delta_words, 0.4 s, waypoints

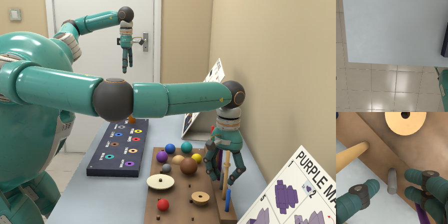R 164 451 788, 0 100 0, -75 0 66, 28, tips 0 -23 145, 12 22 146, -12 22 146. L -186 292 1503, 0 100 0, -1 0 -100, 126, tips 0 75 145, 12 -74 147, -12 -74 147. Base. Camera 508, 1 32 95, 100 -3 0

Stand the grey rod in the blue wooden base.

R right 0 close 13t500511501i500492500m500501500 B500500500
